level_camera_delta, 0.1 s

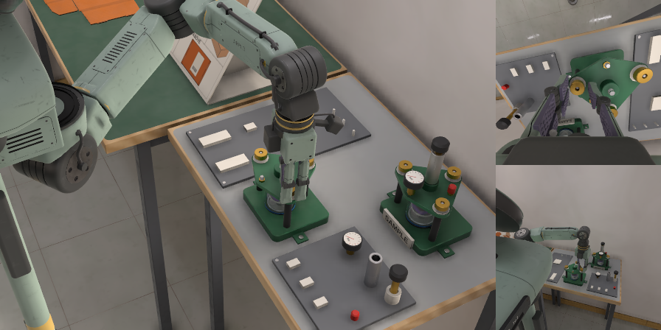R 82 886 873, 0 100 0, -26 0 96, 33. Base. Camera 1005, 1 69 72, 100 -1 0

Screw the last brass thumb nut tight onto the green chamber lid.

R500499499500446500500 B500500500
